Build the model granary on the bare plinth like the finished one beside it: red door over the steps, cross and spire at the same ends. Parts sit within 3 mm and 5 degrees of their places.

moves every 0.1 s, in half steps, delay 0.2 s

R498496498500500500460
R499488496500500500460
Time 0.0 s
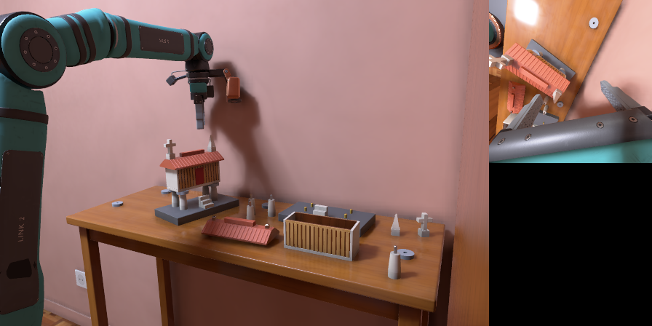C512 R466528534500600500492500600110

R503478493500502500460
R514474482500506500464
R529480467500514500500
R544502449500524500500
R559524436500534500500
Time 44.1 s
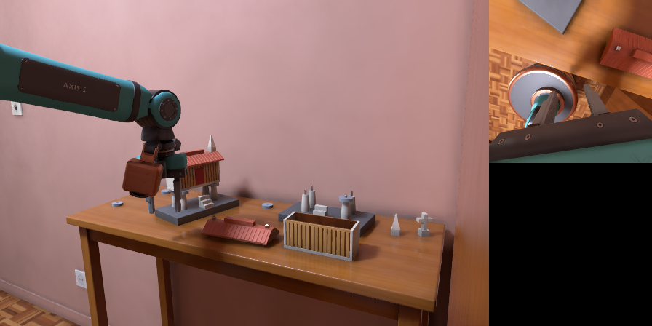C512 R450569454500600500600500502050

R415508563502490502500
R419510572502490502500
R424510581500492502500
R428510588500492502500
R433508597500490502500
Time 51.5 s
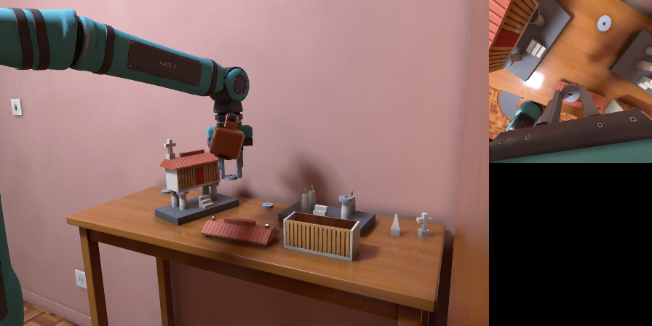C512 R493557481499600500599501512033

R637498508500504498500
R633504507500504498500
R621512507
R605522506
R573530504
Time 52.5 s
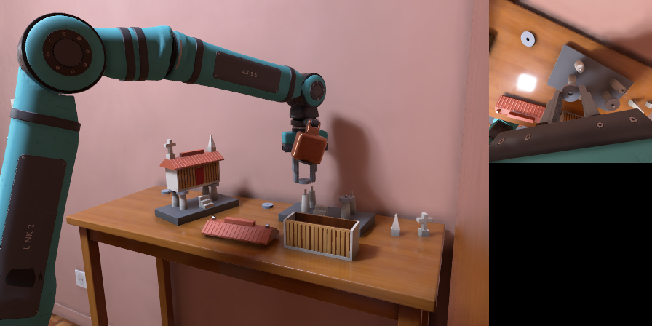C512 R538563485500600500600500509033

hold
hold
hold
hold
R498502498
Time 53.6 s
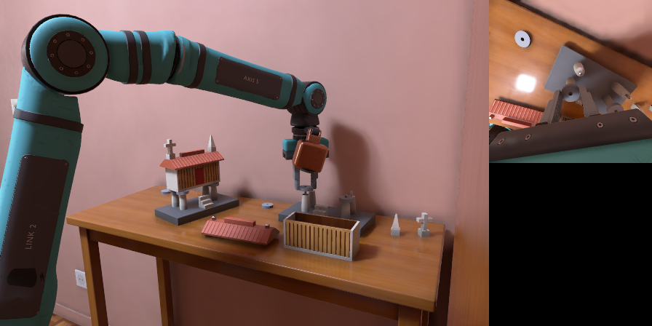C512 R539567485500600500600500509033

R498508498
hold
R498500498
hold
hold
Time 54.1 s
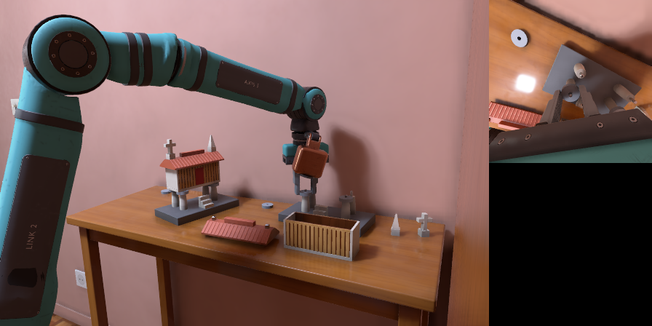C512 R538570485500600500600500509033

R498498498500500500511
hold
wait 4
R498480500
R498460500
R496426499
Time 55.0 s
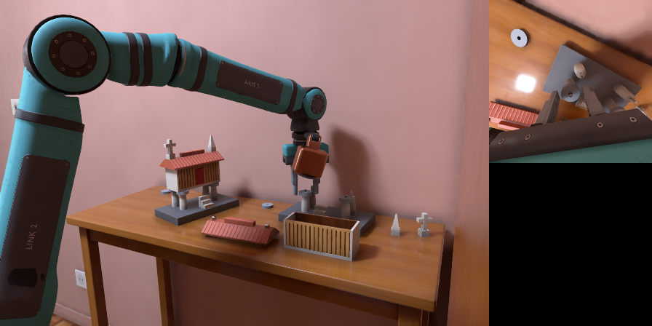C512 R538570485500600500600500509044

R492402500
R485388503502498500500
R478388508504498501506
R469398512504496501500
R460408517506496499500
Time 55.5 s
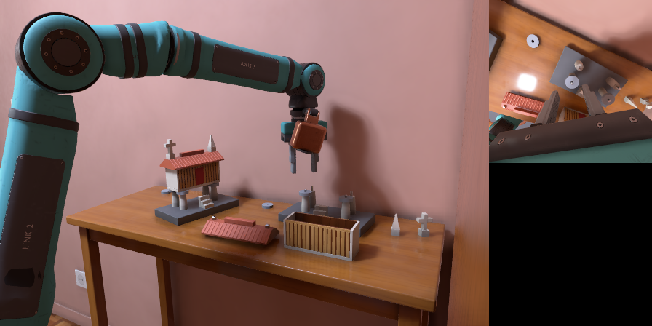C512 R537553486500600501600500509044

R449422521506494499500
R441430523506494501500
R432442528506494501500
R425454533506494501500
R414466537506494501500
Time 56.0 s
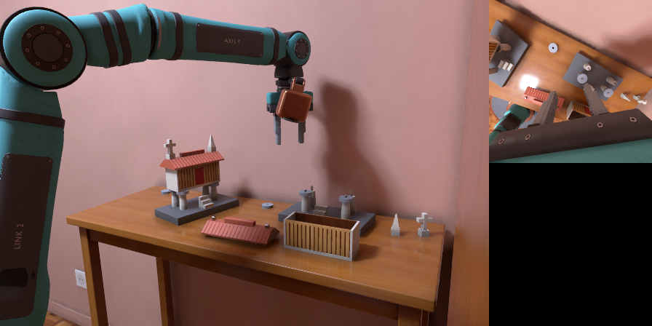C512 R528536490500600504599500513050

R403476541506494501500
R391482547508494501500
R384488551508494501500
R379486557508492501500
R379488560508492501500
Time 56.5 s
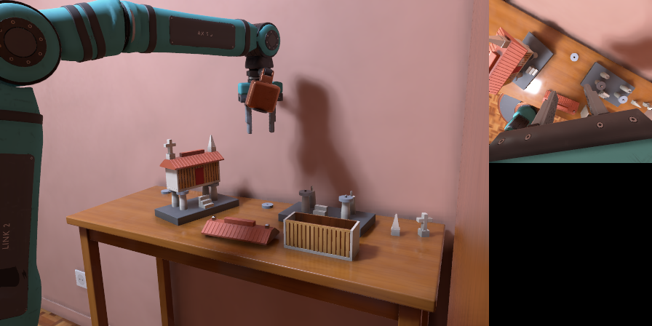C512 R508530499499600509599500517050

R380488565508492501500
R381490569509492504500
R385488572509492504500
R388488576509492504500
R391488581507492503500
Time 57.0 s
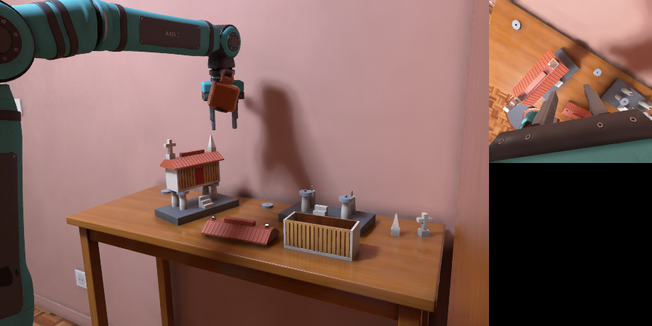C512 R483528513497599514597500522050

R393488583507492503500
R394488588507492503500
R398488589509492504500
R404490588509492504500
R413492585508492501500
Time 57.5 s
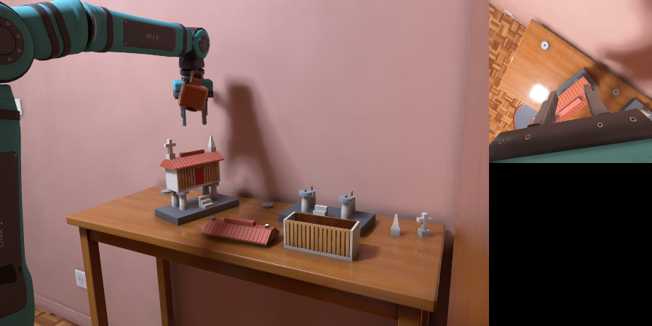C512 R460526531495598519596500528050

R423498575508492501500
R433508565
R443520554506494503500
R448532549506496503500
R453548544506494503500
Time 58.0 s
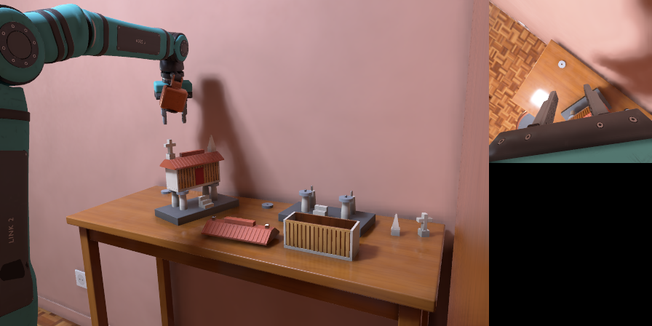C512 R443526547492597523595500533050

R456560540506496503500
R463574534506494501500
R466584530506494501500
R471596525506494501500
R476604522507494503500
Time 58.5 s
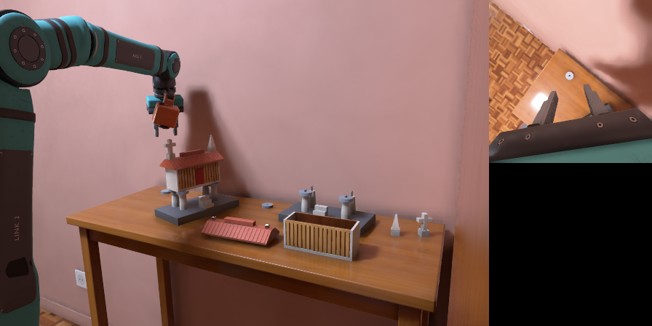C512 R433538557490596526593500536050

R481614517507494503500
R483620513506494503500
R488622508504494503500
R491616504504496501500
R496592501
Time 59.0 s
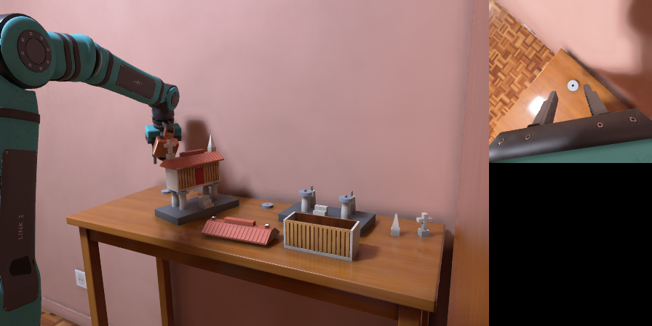C512 R429562562486594530591500540050

R496566499
R498540498
R498524498
R498510498
R498504498
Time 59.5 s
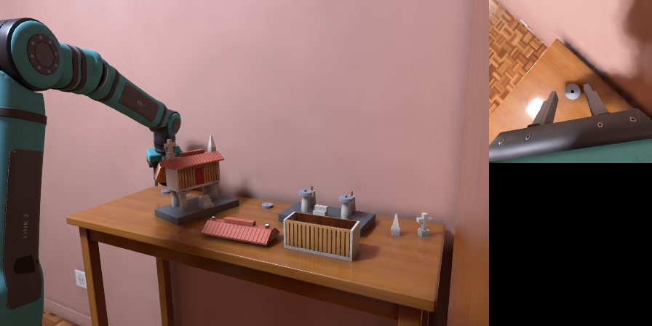C512 R428580562486594531591500542050

hold
hold
hold
R498504500
R500514502
R500520502
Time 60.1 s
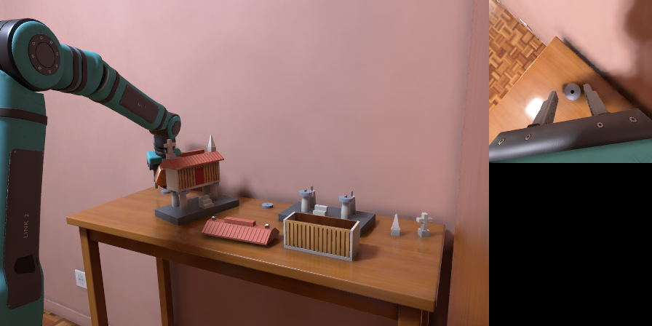C512 R428581562486594531591500542050

R500520500
R500514498
R498510498
hold
R498502498
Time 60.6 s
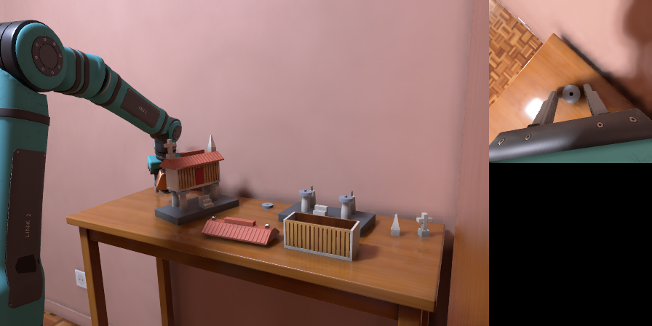C512 R428585562486594531591500542050

hold
R498498498500500500479
hold
hold
hold
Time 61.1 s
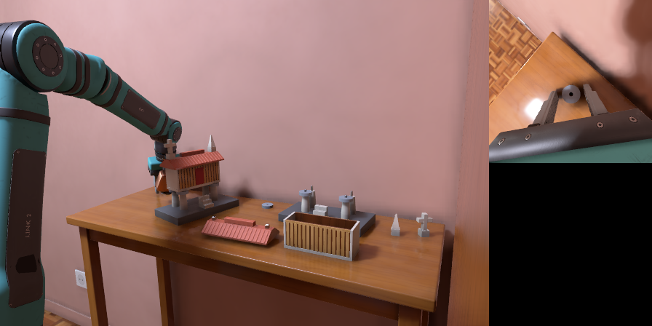C512 R428586562486594531591500542037

hold
R500498500500500500494
hold
hold
R498498498
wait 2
R498480498
R498458498
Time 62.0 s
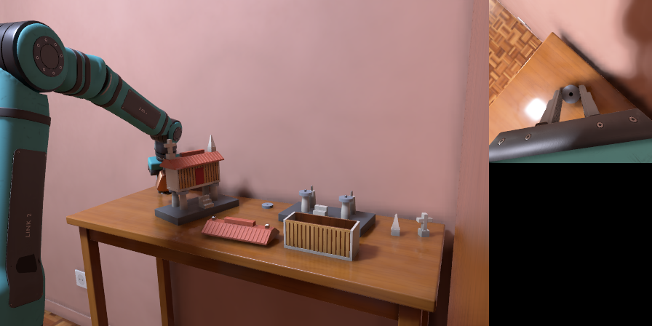C512 R428586563486594531591500542033

R498420498
R501392496
R503370494
R508364489
R513364486
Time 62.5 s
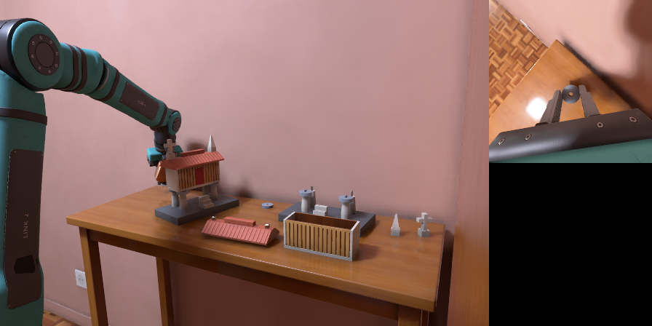C512 R428576562486594531591500542033

R516368483
R521376477
R525386474
R530398469
R535410466
